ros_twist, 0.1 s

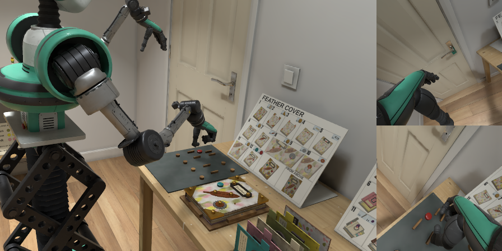R 561 -115 42, -2 1 -100, 99 13 -2, 16, tips 17 25 106, 17 69 108, 7 43 74, -10 40 66, -21 39 60. L 537 260 382, 0 0 -100, -100 0 0, 96, tips 15 12 123, 21 -106 124, 4 -106 125, -13 -107 122, -28 -104 102. Base. Camera -260 -1100 651, 56 74 -38, 81 -58 7

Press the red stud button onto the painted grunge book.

right_twist: {linear: {x: 0.027, y: 0.049, z: -0.066}, angular: {x: -0.04, y: -0.01, z: 0.03}}
right_gripper: {position: 0.016}
right_thumb: {thumb_x: 0.000, thumb_y: 0.000, thumb_z: 0.000}
right_index: {index_x: 0.000, index_y: 0.000, index_z: 0.000}
right_middle: {middle_x: 0.000, middle_y: 0.000, middle_z: 0.000}
right_ring: {ring_x: 0.000, ring_y: 0.000, ring_z: 0.000}
right_little: {little_x: 0.000, little_y: 0.000, little_z: 0.000}
left_twist: {linear: {x: 0.000, y: 0.000, z: 0.000}, angular: {x: 0.00, y: 0.00, z: 0.00}}
left_gripper: {position: 0.096}
left_thumb: {thumb_x: 0.000, thumb_y: 0.000, thumb_z: 0.000}
left_index: {index_x: 0.000, index_y: 0.000, index_z: 0.000}
left_middle: {middle_x: 0.000, middle_y: 0.000, middle_z: 0.000}
left_ring: {ring_x: 0.000, ring_y: 0.000, ring_z: 0.000}
left_little: {little_x: 0.000, little_y: 0.000, little_z: 0.000}
cmd_vel: {linear: {x: 0.000, y: 0.000}, angular: {z: 0.00}}
